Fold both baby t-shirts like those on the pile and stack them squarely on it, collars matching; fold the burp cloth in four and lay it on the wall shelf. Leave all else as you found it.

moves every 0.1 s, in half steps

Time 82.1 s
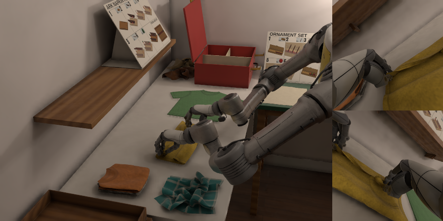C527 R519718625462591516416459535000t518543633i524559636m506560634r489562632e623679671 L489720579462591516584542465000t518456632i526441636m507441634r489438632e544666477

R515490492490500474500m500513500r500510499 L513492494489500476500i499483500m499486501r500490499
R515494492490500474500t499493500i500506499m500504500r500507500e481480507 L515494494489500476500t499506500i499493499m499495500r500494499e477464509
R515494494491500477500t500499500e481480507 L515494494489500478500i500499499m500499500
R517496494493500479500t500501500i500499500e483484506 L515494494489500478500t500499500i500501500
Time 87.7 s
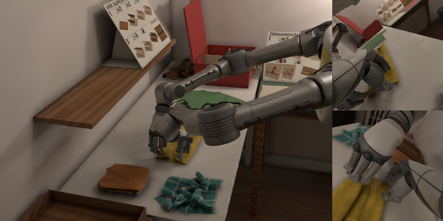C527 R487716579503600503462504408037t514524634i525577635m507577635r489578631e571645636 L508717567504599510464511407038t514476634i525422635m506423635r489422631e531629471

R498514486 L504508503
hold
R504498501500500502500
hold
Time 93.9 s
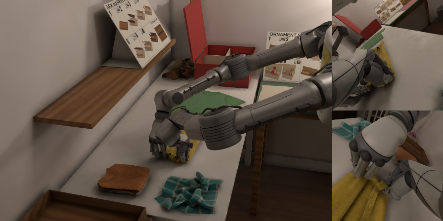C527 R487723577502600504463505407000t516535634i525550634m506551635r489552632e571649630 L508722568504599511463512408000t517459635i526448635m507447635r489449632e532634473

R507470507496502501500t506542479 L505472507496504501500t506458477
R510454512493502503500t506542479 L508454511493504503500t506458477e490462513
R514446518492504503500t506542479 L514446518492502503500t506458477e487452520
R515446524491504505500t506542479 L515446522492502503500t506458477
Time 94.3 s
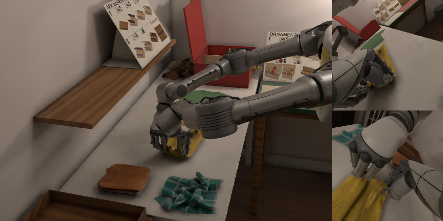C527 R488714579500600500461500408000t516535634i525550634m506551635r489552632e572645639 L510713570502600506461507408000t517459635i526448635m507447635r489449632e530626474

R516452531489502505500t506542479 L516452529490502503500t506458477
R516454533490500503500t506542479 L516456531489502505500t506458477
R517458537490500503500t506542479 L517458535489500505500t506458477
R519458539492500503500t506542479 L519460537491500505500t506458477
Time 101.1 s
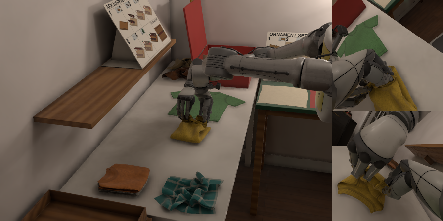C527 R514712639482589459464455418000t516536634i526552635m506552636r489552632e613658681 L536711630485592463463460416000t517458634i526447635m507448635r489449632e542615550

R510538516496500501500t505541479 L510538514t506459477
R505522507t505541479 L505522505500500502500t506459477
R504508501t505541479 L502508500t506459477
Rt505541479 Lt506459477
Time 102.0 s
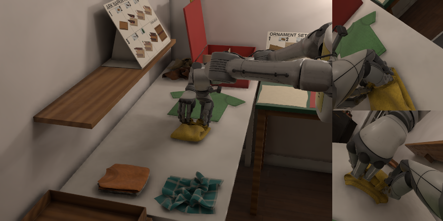C527 R515717641482588457465453419000t516536634i526552635m506552636r489552632e613661679 L537717632483591462464458417000t517458634i526447635m507448636r489449632e546621554

Rt505541479 Lt506459477
Rt505541479 L501496494t506459477
Rt505541479 Lt506459477
Rt505541479 Lt506459477
Rt505541479 L502498498t506459477
Rt505541479 Lt506459477
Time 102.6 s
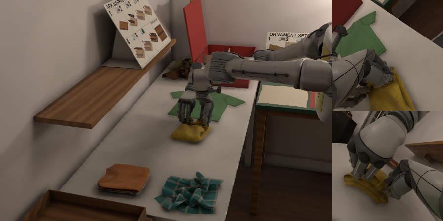C527 R515717641482589457465453419000t516536634i526552635m506552636r489552632e613661679 L536717632483591462464458417000t517458634i526447635m507448636r489449632e545620554

Rt505541479 Lt506459477
Rt505541479 L503498496t506459477
Rt505541479 Lt506459477
Rt505541479 Lt506459477
Rt505541479 Lt506459477
Rt505541479 Lt506459477
Rt505541479 Lt506459477
Rt505541479 Lt506459477
Rt505541479 Lt506459477
Rt505541479 Lt506459477
Rt505541479 Lt506459477
Rt505541479 Lt506459477
Rt505541479 Lt506459477
Rt505541479 Lt506459477
Rt505541479 Lt506459477
Rt505541479 Lt506459477
Rt505541479 Lt506459477
Rt505541479 Lt506459477
Rt505541479 Lt506459477
Rt505541479 Lt506459477
Rt505541479 Lt506459477
Rt505541479 Lt506459477
Rt505541479 Lt506459477
Rt505541479 Lt506459477
Rt505541479 Lt506459477
Rt505541479 Lt506459477
Rt505541479 Lt506459477
Rt505541479 Lt506459477
Rt505541479 Lt506459477
Rt505541479 Lt506459477
Rt505541479 Lt506459477i491525487
Rt505541479 Lt506459477
Rt505541479 Lt506460477
R501498494t505541479 L501498496t506459477
R499498492t505541479 L501498492t506459477
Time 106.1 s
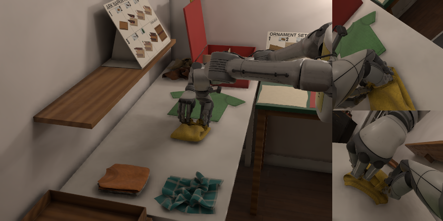C527 R514717641482588457465453419000t516536634i526552635m506552636r489552632e613661679 L536717632483591462464458417000t517457634i527446636m507447636r489449632e545620554

R497498490t505541479 L500498488t506459477
R496496487t505541479 L498498484t506459477
R496496487t505541479 L498498484t506459477
R497498490t505541479 L500498488t506459477
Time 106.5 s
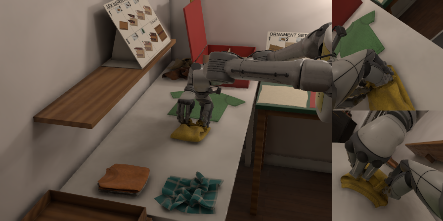C527 R513717639482589457465453419000t516536634i526552635m506552636r489552632e612662678 L536717629483591462464458417000t517457634i527446636m507447636r489449632e544620552

Rt505541479 L501498492t506459478
R501498496t505541479 Lt506459478
Rt505541479 Lt506459478m498514492
Rt505541479 Lt506459477
Rt505541479 Lt506459477
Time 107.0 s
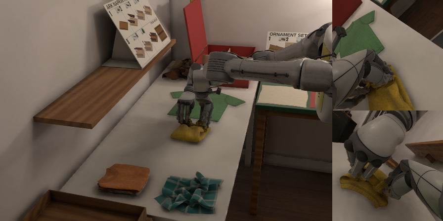C527 R513717638482589457465453419000t516536634i526552635m506552636r489552632e612662678 L536717629483591462464458417000t517457634i527446636m508447636r489449632e543619551

R504496501504500499500t505538482i493480489m500489493r500501500 L504496499504500499500t505463480i492522489m498512493r500499500
R505494505513500494500t502522492i497495497m501501497r500509501 L506494503513500494500t502481491i497505498m498500497r499491500e492504489
R505492509522500491500t499499499i500513500m502516499r500517501 L507494507522500491500t498506499i498489500m500488499r500483500
R505492511526500490500t498489500i501521500m501522501r500519501 L509496509524500489500t497517500i499480500m501482500r500480500
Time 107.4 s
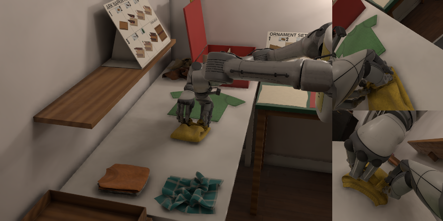C527 R514717640485592464463461415002t517540633i525557636m506558635r489560632e612659680 L536717630486594469462466414000t518456633i526442637m506443635r488440632e541619548

R504492513528500490500t497485501i500521499m501520500r500509499e486462514 L511498510524500489500t497521501i499480500m501483500r500487500
R506494515526500490500t498489501i499513500m500510500r500508499e484462512 L510498512524500489500t498514501i499488499m500488500r500492500
R508496515524500489500t499497500i499503500m501502499 L510498514523500491500t499504500i499497499m500495500
R508498515522500489500m500499500 L512498514522500491500i500501499
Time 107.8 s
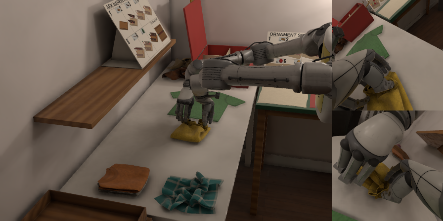C527 R515717644492598482461480410034t515526634i525576635m506576635r489574632e610651683 L539717634493599485460483410034t514475634i524424635m507425635r489425632e538623542

R508498515522500491500t500501500r500502500 L512500514517500492500t500499500
R508498517517500492500 L512500516515500494500t500499500
R510498518513500494500t500502500r500498500 L512500516513500494500
R510498518511500495500t500507499i500497500m500499500r500495500 L512500516511498495500
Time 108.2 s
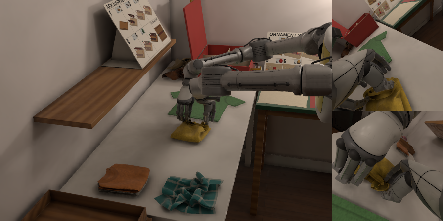C527 R516717649498600494460494409032t515527634i525575635m506575635r489575632e609648684 L541717638498600496460495409033t515474634i525425635m507425635r489425632e537627539

R510498518510500497500t500499500i500500501m500500501r500501500 L512498516508500497500
R510500518508500497500r500502500 L512498518
R508498515t499496501i500501500 L510500514502500498500
R505498507502500498500
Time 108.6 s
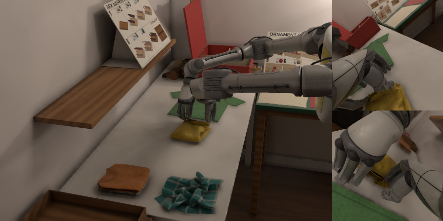C527 R518717653500600499460499408032t515526634i525575636m506575636r489575632e610646685 L543718642500600499460499408033t515474634i525425635m507425635r489425632e539630541

Rm500500499 L504498501
L503496496502500500500
L503496496e502500502
hold
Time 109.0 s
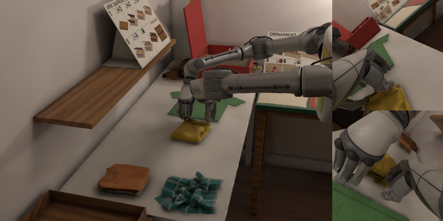C527 R518717653501600500460500408033t514526634i525575635m506575635r489575632e610646685 L543718643500600500460500408033t515474634i525425635m507425635r489425632e539630541

hold
hold
R502486502 L504486499500498500500
R503472505 L508472501500494500500
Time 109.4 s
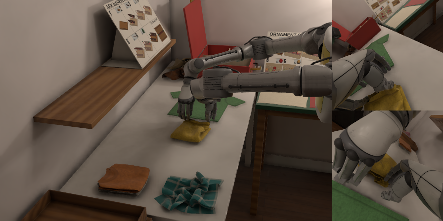C527 R518717653501600500460500408033t514526634i525575635m506575635r489575632e610646686 L543717643500600500460500408033t515474634i525425635m507425635r489425632e539629541

R503458507 L512454500500488500500
R503450507 L516444498500482500500
R502446502 L516440488500476502500e491420495
R501450494502500500500 L515442478500472500500e490420488
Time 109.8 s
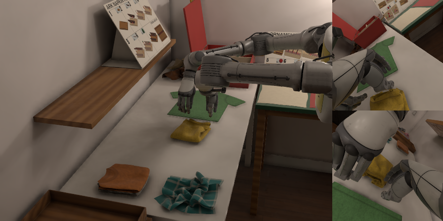C527 R518708655500600500460500408033t514526634i525575635m506575635r489575632e611641688 L546707643499600500472500404033t515474634i525425635m507425635r489425632e537616541

R498456488504500499500e494486499 L515446466500470500500e483450465
R496464483505500497500e484478498 L516454456500468498500
R493468477505500497500 L513462449500468498500
R494472475507500497500 L508466445500468498500
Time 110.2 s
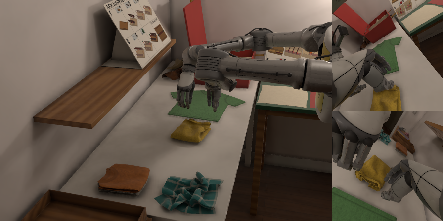C527 R517700652502600503460503409033t514526634i525575635m506575635r489575632e609636688 L548697635499600500493500400033t515474634i525425635m507425635r489425632e532611530

R496480471507500497500 L506470442500466500500
R496484471506500499500 L506474444500468500500
R496488475504500499500 L505482452500474500500
R497492479504498499500 L501490462500480498500
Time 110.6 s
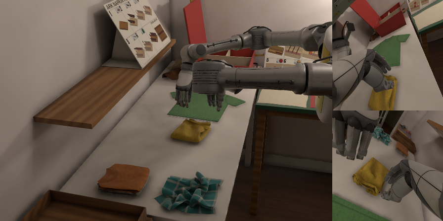C527 R516697647503600507460508409033t514526634i525575635m506575635r489575632e607634687 L549691625499600501515501401033t515474634i525425635m507425635r489425632e528615517

L501496478
hold
R500498498
hold
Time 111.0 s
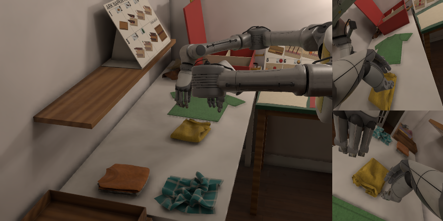C527 R516697646504600508461509409033t514526634i525575635m506575635r489575632e606634687 L549691622500600501520501402033t515474634i525425635m507425635r489425632e528616515

Rt500499500i500502500m500501500r500502500 L501496494
R501496494t499496500i500505500m500505500r500505500 L499490478500496500500
R499496490500502500500t499493500i500507500m500507501r500508500 L496482459500492500500
R500498486m500506500r500506500 L490474432500488500500e490482444
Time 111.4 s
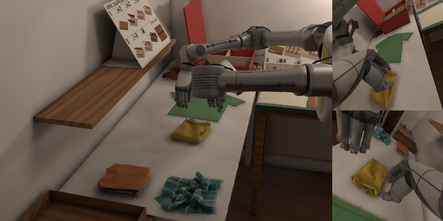C527 R516696646504600508460509409041t514522634i525579635m506580635r489580632e605634686 L549689618500600500522500402033t515474634i525425635m507425635r489425632e527616511

R498498484m500503500 L486468415500484500500e490476426
R499498480502500500500 L485466405500482500500
R497496477 L486468403498482500500
R497498475 L484472403498484500500
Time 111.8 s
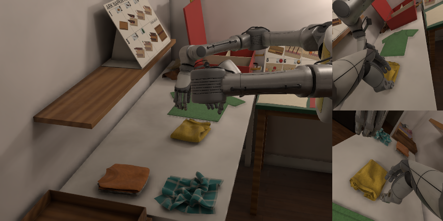C527 R515696642504600509460510409047t513519634i525582635m506582635r489583632e604634685 L545683600500600501534501406033t515474634i525425635m507425635r489425632e526612493

R497498475502502498500 L481472404498484500500e507472406
R498500473 L480474402498482500500e515472409
R498498473 L480478402498482500500e520476406
R498498469 L480480402498484500500e526474407
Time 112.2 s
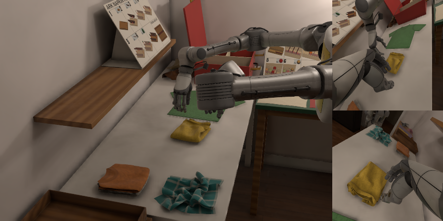C527 R514696637505599510459511409047t513519634i525582635m506582635r489583632e602635684 L541678581500600501545501411033t515474634i525425635m507425635r489425632e529607473

R497500465 L480480402498484500500
R498502461 L478480402498482500500
R498504459502500500500 L479484404498482500500e542472407
R499504462 L481486419498486500500e540442431
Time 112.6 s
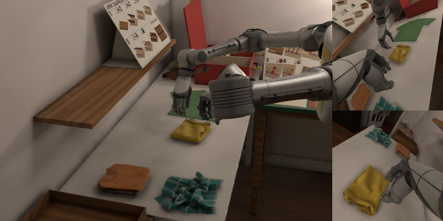C527 R513697630505599510459511409047t513519634i525582635m506582635r489583632e599636681 L537674561499600501556501417033t515474634i525425635m507425635r489425632e537602453

R498504469 L485488433498490500500e537394469
R500504474 L486488441498490500500e537378485
R500506472500500500500 L482488431498488500500e545394480
R501510466 L478492416498486498500e554422463
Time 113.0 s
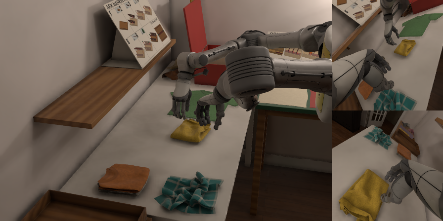C527 R513699623505599511459512409047t513519634i525582635m506582635r489583632e597637679 L533672547499600500562501421033t515474634i525425635m507425635r489425632e546582447

R501510462 L473494405500484498500e560454446
R501512462502500500500 L472496403500484500500e562488432
R503518468 L470498403498484500500e564518422
R502524472 L467498406498484500500e566532423
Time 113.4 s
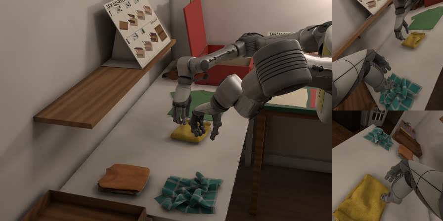C527 R512702616506599512459513410047t513519634i525582635m506582635r489583632e594639676 L527671527500600501570501429033t515474634i525425635m507425635r489425632e560578432

R504530474500500500500 L465500408498484500500e564530432
R505534477502500498500 L463500410498484500500e561524444
R505530480 L469498423498486500500
R504524484 L476498442498490500500
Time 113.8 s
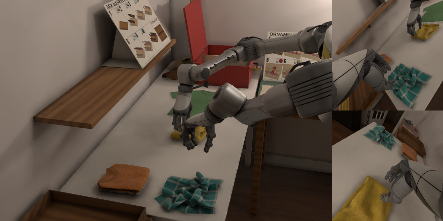C527 R513708611507599513459514410047t513519634i525582635m506582635r489583632e592643672 L519671508500600501578500437033t515474634i525425635m507425635r489425632e574583419

R503514494 L486498468498494502500
R504506499 L496498487
hold
L502496502500500500500
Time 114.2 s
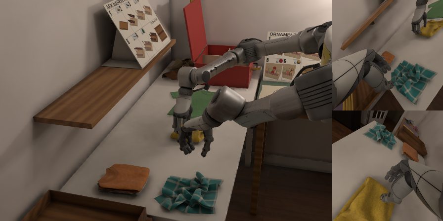C527 R513710610507599513459514410047t513519634i525582635m506582635r489583632e592644672 L517671504500600500579500439033t515474634i525425635m507425635r489425632e576584417

hold
hold
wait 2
R502498502 L504498503
R503498505 L505498505
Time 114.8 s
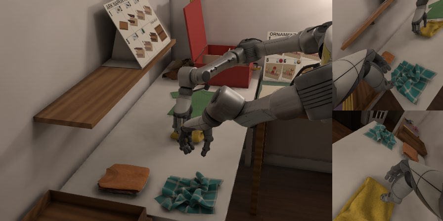C527 R513710610506599513459514410047t513519634i525582635m506582635r489583632e592644672 L517671504500600500579500439033t515474634i525425635m507425635r489425632e576583417

hold
R504500503 L503498505
hold
hold
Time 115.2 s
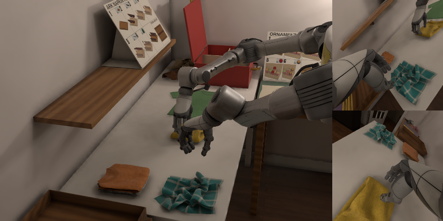C527 R513711610506599513459514410047t513519634i525582635m506582635r489583632e592644672 L517671505500600500579500439033t515474634i525425635m507425635r489425632e576583418

R502504502
R502510502
R502518500498500502500
R500524500
